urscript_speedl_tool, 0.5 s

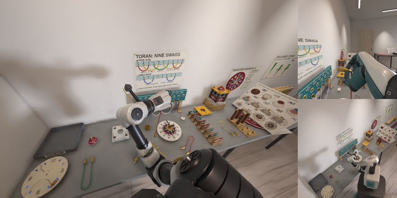R 79 291 430, 29 55 78, 84 -54 7, 1, tips 17 34 106, 18 57 108, 6 45 63, -10 43 56, -22 42 51. Base. Head -45 35. Camera 718, 0 58 82, 100 -1 0

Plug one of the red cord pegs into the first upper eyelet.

speedl(in_tool([-0.003, 0.008, 0.009, 0.01, 0.00, 0.01]), a=5)
rq_move(255)
set_thumb([0.000, 0.000, 0.000])
set_index([0.000, 0.000, 0.000])
set_middle([0.000, 0.000, 0.000])
set_ring([0.000, 0.000, 0.000])
set_little([0.000, 0.000, 0.000])
set_base([0.003, 0.008, 0.000])
set_head([0.00, 0.00])
